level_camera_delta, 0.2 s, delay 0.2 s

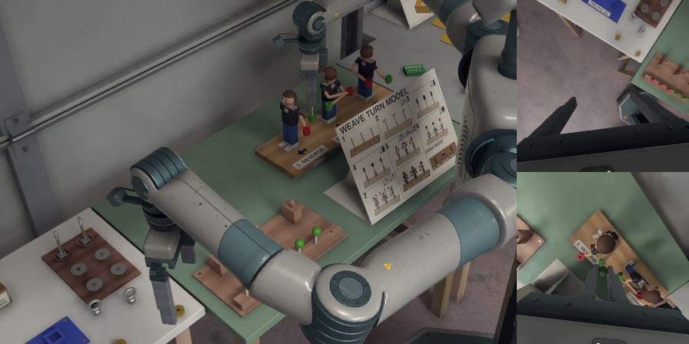R 94 1169 1679, 2 100 4, 14 -5 99, 20. L -186 977 843, 0 100 0, 17 0 99, 128. Base. Camera 1357, -3 65 76, 100 5 0

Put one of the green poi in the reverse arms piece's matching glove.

R500508499500500500492
